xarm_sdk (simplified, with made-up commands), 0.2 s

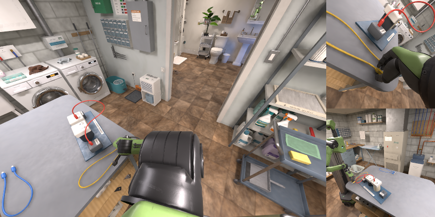R 385 -335 21, -4 -13 -99, 91 -41 1, 23, tips 15 28 125, 24 66 125, 7 66 125, -10 40 66. Base. Head -77 44. Camera 68 -81 696, 16 -70 -69, -98 -22 0
arm.set_servo_cartesian([384.6, -335.3, 20.7, 179.2, 8.0, 65.9])
arm.set_gripper_position(200)
arm.move_thumb(15.0, 28.1, 124.7)
arm.move_index(23.8, 65.6, 125.4)
arm.move_middle(6.6, 65.7, 125.1)
arm.move_ring(-9.8, 39.9, 65.8)
base.move(0.0, 0.0, 0.0)
head.move(-77.5, 44.0)

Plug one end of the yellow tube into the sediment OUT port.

arm.set_servo_cartesian([384.6, -335.4, 14.6, 179.3, 7.9, 65.9])
arm.move_thumb(14.8, 28.6, 124.7)
arm.move_index(23.8, 66.0, 125.4)
arm.move_middle(6.6, 66.1, 125.1)
arm.move_ring(-9.8, 40.6, 65.4)
